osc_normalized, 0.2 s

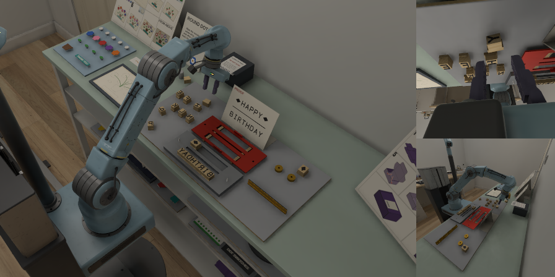R 615 91 79, -32 -6 -95, 16 -99 1, 34. Camera -190 -774 1087, 46 49 -74, 73 -68 0

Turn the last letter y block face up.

[0.030, 0.008, -0.018, -0.023, 0.157, -0.002, 0.06]
